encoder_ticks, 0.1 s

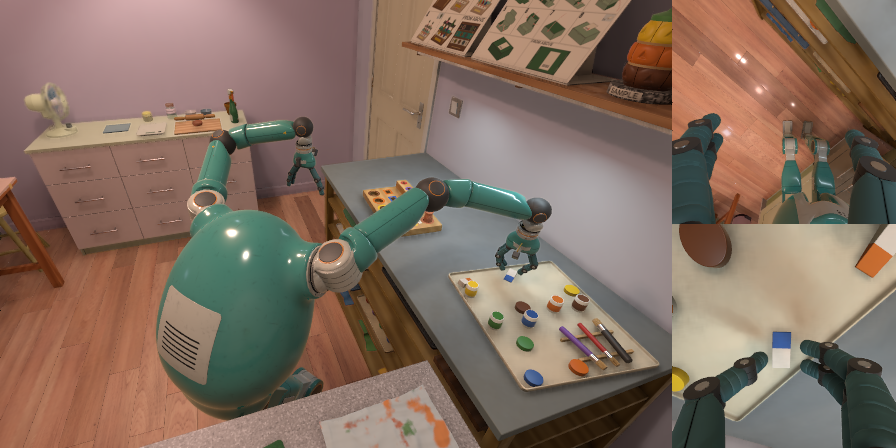R joints 136 47 127 56 62 76 27, 554 -606 57, 13 1 -99, 5 100 2, 33, tips 0 -26 145, 12 25 146, -12 25 147. L joints 126 68 -71 102 -71 100 -26, 494 164 149, 0 0 -100, 0 -100 0, 126, tips 0 75 145, 12 -74 147, -12 -74 147. Torso joints 361. Base. Camera -463 -570 796, 70 43 -56, 53 -85 1
3592,2584,3492,2681,2748,2916,2359,33,0,-26,145,12,25,146,-12,25,147,3485,2824,1241,3206,1238,3190,1758,126,0,75,145,12,-74,147,-12,-74,147,361,0,0,2048

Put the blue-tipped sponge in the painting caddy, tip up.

3587,2592,3498,2675,2754,2921,2365,34,0,-26,145,12,24,146,-12,25,146,3485,2825,1241,3206,1238,3191,1757,126,0,75,145,12,-74,147,-12,-74,147,361,0,0,2048
